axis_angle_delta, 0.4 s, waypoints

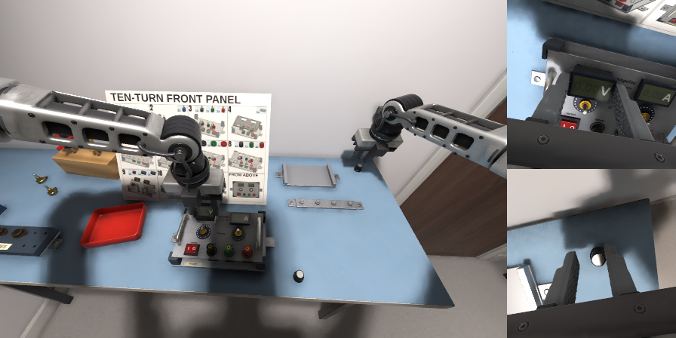R 588 -350 45, 24 -1 -97, -4 -100 0, 30. L 374 119 76, 0 1 -100, -4 -100 -1, 48. Base. Head 0 46. Camera 121 0 476, 70 0 -72, 0 -100 0

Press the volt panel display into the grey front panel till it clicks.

right position: 0.0 0.0 0.0; rotation: 0.13 -0.30 -0.94 0.2
left position: 0.1 0.1 -0.2; rotation: -0.40 -0.91 0.08 0.2; gripper: 3.8
base: 0.0 0.0 0.0
